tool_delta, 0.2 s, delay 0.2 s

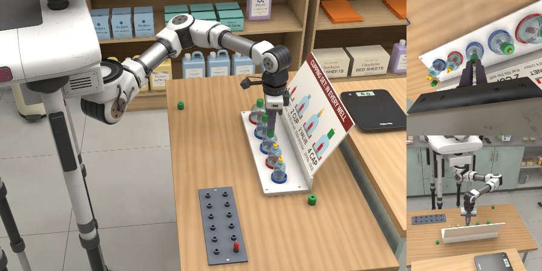R 192 877 1185, 0 100 0, 5 0 100, 8. Base. Camera 991, -1 61 79, 100 2 0

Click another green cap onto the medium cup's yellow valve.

R500500519500500500501
